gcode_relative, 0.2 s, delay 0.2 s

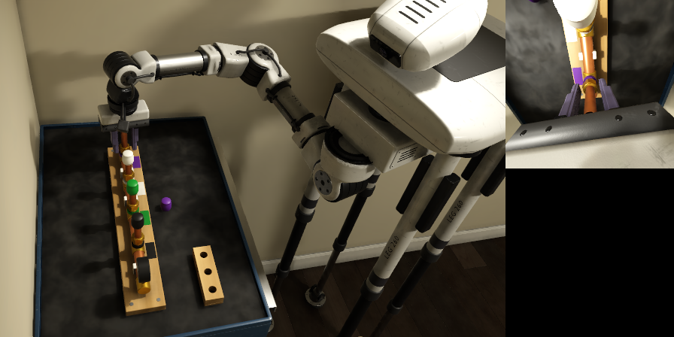R 627 -369 78, 0 0 -100, 99 -17 0, 34. Base. Camera 975 502 923, -49 -54 -69, -82 55 15

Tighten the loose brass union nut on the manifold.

G91 G1 X0.0 Y0.0 Z0.0 A0.0 B-0.2 C22.9 S34.3
